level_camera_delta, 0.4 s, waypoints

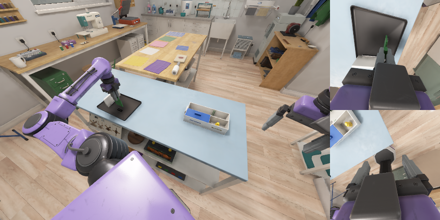R 368 301 164, 0 100 0, 71 0 -70, 94. L -314 475 531, 0 100 0, -44 0 -90, 9. Base. Head 45 48. Camera 600, 0 74 67, 100 0 0

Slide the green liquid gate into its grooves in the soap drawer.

R501500500 L648455529500459501491
